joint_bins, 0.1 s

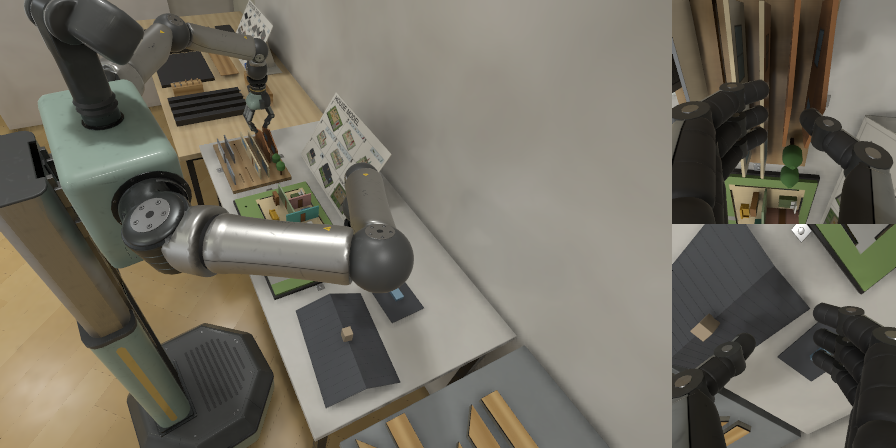R joints 107 50 -118 117 -72 3 113, 462 -260 161, 0 0 -100, 75 66 0, 49, tips 0 -34 145, 23 32 146, 0 33 147, -23 33 147. L joints 100 50 -128 62 -68 20 -85, 576 518 118, -3 0 -100, 99 -14 -3, 27, tips 0 23 145, 23 -21 147, 0 -21 147, -23 -21 146. Torso joints 806. Base. Camera 45 -717 995, 42 54 -73, 83 -55 7

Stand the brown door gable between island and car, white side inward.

128 128 128 128 128 128 128 99 128 128 128 128 128 128 128 128 128 128 128 128 125 127 128 126 130 128 128 45 128 125 128 128 131 128 128 131 128 128 130 128 128 128 128 128
